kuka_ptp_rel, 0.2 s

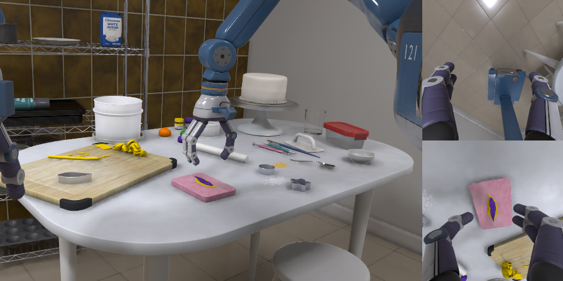R joints 143 39 112 -56 -36 -16, 470 -372 839, 1 1 -100, 78 62 1, 69, tips 0 -43 142, 12 44 145, -12 43 145. L joints 127 0 66 0 -60 90, 659 225 941, 0 0 -100, 0 -100 0, 126, tips 0 75 145, 12 -74 147, -12 -74 147. Torso joints 680. Camera 413 597 1131, 6 -97 -25, -100 -7 6

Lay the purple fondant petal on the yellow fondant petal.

R: PTP_REL {A1 3.80, A2 0.29, A3 2.27, A4 -0.44, A5 -2.67, A6 1.27}
R: GRIP(78.2)
R: SET_index({index_x 0.0, index_y 3.4, index_z 0.9})
R: SET_middle({middle_x 0.0, middle_y 3.5, middle_z 0.9})
L: PTP_REL {A1 -0.17, A2 0.02, A3 -0.24, A4 0.00, A5 -0.11, A6 -0.01}
